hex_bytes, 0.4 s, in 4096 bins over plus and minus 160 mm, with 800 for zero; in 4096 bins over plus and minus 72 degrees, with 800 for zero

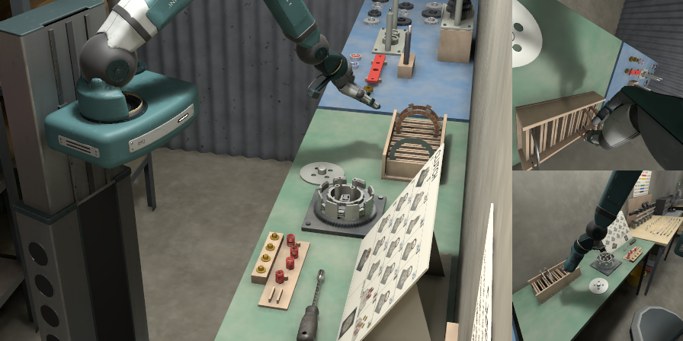R 272 879 1826, 81 54 -24, -2 42 91, 5, tips 15 33 124, 15 61 125, 7 44 74. Base. Camera 1041, -1 50 86, 100 2 0

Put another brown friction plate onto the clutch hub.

4D1B019157BF975A74F34800800800800800800800800800800800800
